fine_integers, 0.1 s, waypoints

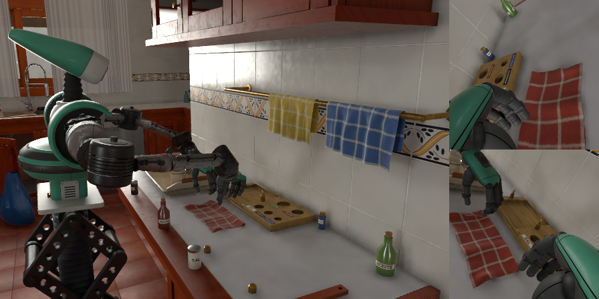R 414 -293 162, -3 29 -96, 74 65 17, 40, tips 15 19 124, 21 75 125, 4 75 125, -12 75 122, -28 77 109. L 458 -35 94, 3 -5 -100, -53 85 -6, 46, tips 15 -17 125, 21 -77 125, 4 -77 125, -13 -78 122, -28 -80 109. Base. Camera -86 -1313 591, 43 87 -23, 90 -45 -1
41431,-29338,16156,-12015,-27093,-3858,4048,1512,1915,12421,2112,7470,12544,422,7456,12517,-1241,7549,12181,-2776,7712,10916,45771,-3455,9427,-8545,30054,-926,4586,1480,-1650,12458,2087,-7725,12529,381,-7747,12524,-1265,-7820,12177,-2804,-8030,10934,0,0,0

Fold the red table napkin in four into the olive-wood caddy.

41208,-30358,16763,-11475,-27020,-3910,3728,1518,2113,12421,2121,7318,12545,422,7362,12517,-1242,7422,12181,-2777,7668,10913,46357,-4817,8563,-6278,30668,-609,4599,1466,-1718,12434,2090,-7720,12527,379,-7725,12525,-1268,-7931,12173,-2798,-8076,10935,51,52,-2
